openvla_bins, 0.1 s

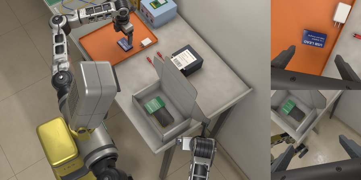R 221 197 1258, 3 6 100, 100 7 -4, 110. L -60 -274 1678, 0 48 88, 62 69 -38, 97. Base. Camera 1450, 0 -48 -88

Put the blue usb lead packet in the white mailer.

128 128 128 128 128 128 255 128 128 128 130 127 127 233 128 128 128
